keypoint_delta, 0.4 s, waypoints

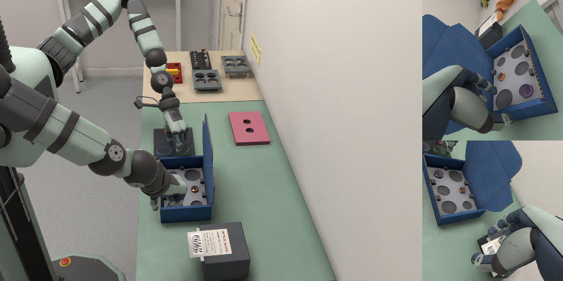R -85 691 651, -19 98 8, 77 10 63, 22, tips 13 15 104, 13 63 105, 6 37 63, -9 34 55. L -87 780 969, 1 99 -11, -53 10 84, 22, tips 12 -15 105, 13 -63 105, 6 -37 62, -9 -34 55. Base. Camera 878, 2 61 79, 100 -3 0

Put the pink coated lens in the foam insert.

R500500501501500500501500501i500499500m500500500r500500501 L483500581575495496528492492t500501500i500501500m500500500r500500500 B500500500
